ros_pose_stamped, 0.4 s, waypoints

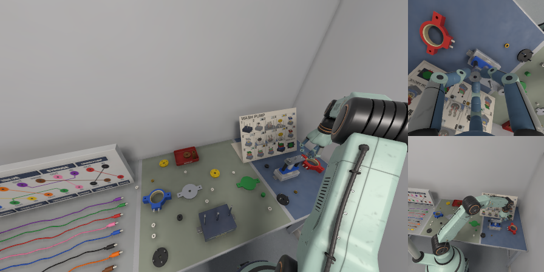R 338 -485 179, -1 0 -100, -5 100 0, 19, tips 0 -20 146, 15 9 146, -14 8 147. Base. Camera 53 183 700, 73 -24 -64, -32 -95 0
pose: {position: {x: 0.3378, y: -0.4848, z: 0.1785}, orientation: {x: 0.027, y: -1.000, z: -0.002, w: 0.004}}
gripper: {position: 0.0194}
thumb: {thumb_x: 0.0000, thumb_y: -0.0195, thumb_z: 0.1463}
index: {index_x: 0.0148, index_y: 0.0088, index_z: 0.1458}
middle: {middle_x: -0.0142, middle_y: 0.0080, middle_z: 0.1466}
base: {forward: 0.0000, left: 0.0000, turn_left: 0.000}

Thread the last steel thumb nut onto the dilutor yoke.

pose: {position: {x: 0.3518, y: -0.4747, z: 0.1705}, orientation: {x: 0.177, y: -0.984, z: -0.005, w: 0.003}}
gripper: {position: 0.0044}
thumb: {thumb_x: 0.0000, thumb_y: -0.0125, thumb_z: 0.1433}
index: {index_x: 0.0078, index_y: 0.0038, index_z: 0.1428}
middle: {middle_x: -0.0062, middle_y: 0.0010, middle_z: 0.1426}
base: {forward: 0.0000, left: -0.0005, turn_left: 0.000}
